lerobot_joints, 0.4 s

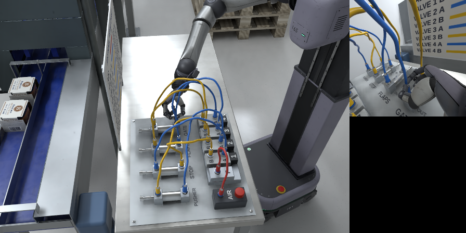R joints 68 34 85 76 59 5 -93, 618 32 72, 6 85 -53, 100 -7 0, 0, tips 16 31 90, 16 47 91, 6 38 52, -8 35 48. Torso joints 845. Base. Camera 941 719 893, -29 -62 -73, -91 42 -1
{"j1.pos": 68.2, "j2.pos": 33.7, "j3.pos": 85.2, "j4.pos": 75.9, "j5.pos": 58.7, "j6.pos": 4.6, "j7.pos": -93.1, "grip.pos": 0, "thumb_x.pos": 16.4, "thumb_y.pos": 30.7, "thumb_z.pos": 89.5, "index_x.pos": 16.4, "index_y.pos": 47.3, "index_z.pos": 91.4, "middle_x.pos": 5.6, "middle_y.pos": 37.8, "middle_z.pos": 52.5, "ring_x.pos": -8.2, "ring_y.pos": 34.6, "ring_z.pos": 48.2, "t1.pos": 845.3, "forward.pos": 0.0, "left.pos": 0.0, "turn_left.pos": 0.0}

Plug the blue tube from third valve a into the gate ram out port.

{"j1.pos": 68.3, "j2.pos": 34.1, "j3.pos": 85.7, "j4.pos": 76.8, "j5.pos": 58.3, "j6.pos": 5.4, "j7.pos": -92.8, "grip.pos": 0, "thumb_x.pos": 15.4, "thumb_y.pos": 33.8, "thumb_z.pos": 88.7, "index_x.pos": 16.2, "index_y.pos": 43.0, "index_z.pos": 89.7, "middle_x.pos": 5.6, "middle_y.pos": 37.9, "middle_z.pos": 53.4, "ring_x.pos": -8.2, "ring_y.pos": 35.6, "ring_z.pos": 47.2, "t1.pos": 845.5, "forward.pos": 0.0, "left.pos": -0.1, "turn_left.pos": 0.0}
